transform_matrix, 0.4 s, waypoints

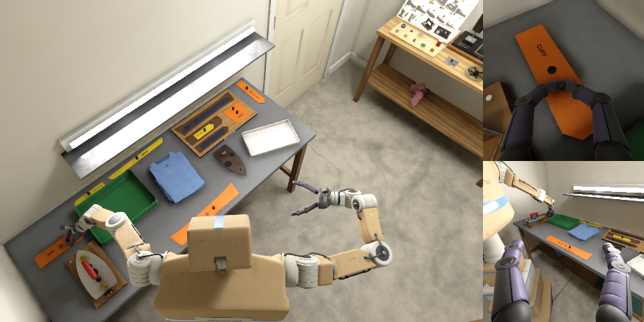R 368 -282 332, 9 98 -17, 99 -10 -4, 126, tips 0 -74 146, 0 74 147. L 272 804 22, -18 68 -71, 97 26 0, 7, tips 0 9 145, 0 -15 146. Base. Camera -265 -69 1684, 52 1 -86, 2 -100 0
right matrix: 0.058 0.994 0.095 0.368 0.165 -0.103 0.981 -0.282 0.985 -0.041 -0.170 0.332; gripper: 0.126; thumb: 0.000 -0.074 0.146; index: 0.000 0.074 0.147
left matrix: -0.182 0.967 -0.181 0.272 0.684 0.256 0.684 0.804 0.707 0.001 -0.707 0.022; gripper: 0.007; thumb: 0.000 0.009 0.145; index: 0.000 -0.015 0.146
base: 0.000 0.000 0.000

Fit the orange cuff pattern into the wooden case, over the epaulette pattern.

right matrix: 0.057 0.994 0.094 0.368 0.165 -0.103 0.981 -0.282 0.985 -0.041 -0.169 0.332
left matrix: -0.145 0.968 -0.205 0.280 0.645 0.250 0.722 0.794 0.750 -0.027 -0.661 0.072; gripper: 0.000; thumb: 0.000 -0.012 0.134; index: 0.000 0.018 0.128
